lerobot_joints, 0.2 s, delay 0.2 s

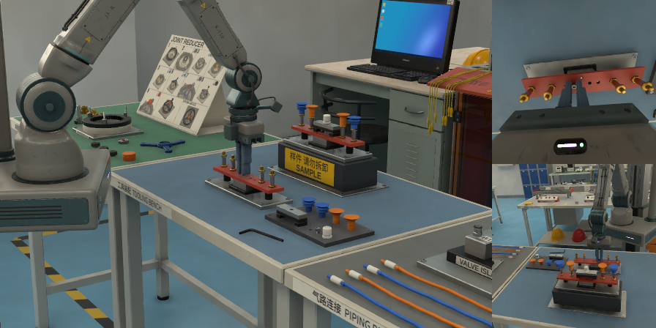R joints -16 32 2 115 -2 32 -9, 493 136 58, 0 0 -100, 47 -88 0, 8. Torso joints 506. Base. Camera 357 -1750 591, 7 96 -27, 100 -8 0
{"j1.pos": -16.3, "j2.pos": 32.3, "j3.pos": 1.5, "j4.pos": 115.4, "j5.pos": -1.8, "j6.pos": 32.2, "j7.pos": -8.7, "grip.pos": 8, "t1.pos": 506.0, "forward.pos": 0.0, "left.pos": 0.0, "turn_left.pos": 0.0}

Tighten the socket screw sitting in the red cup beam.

{"j1.pos": -27.8, "j2.pos": 32.8, "j3.pos": -12.5, "j4.pos": 115.4, "j5.pos": 11.8, "j6.pos": 32.9, "j7.pos": 33.9, "grip.pos": 0, "t1.pos": 506.1, "forward.pos": 0.0, "left.pos": 0.0, "turn_left.pos": 0.0}
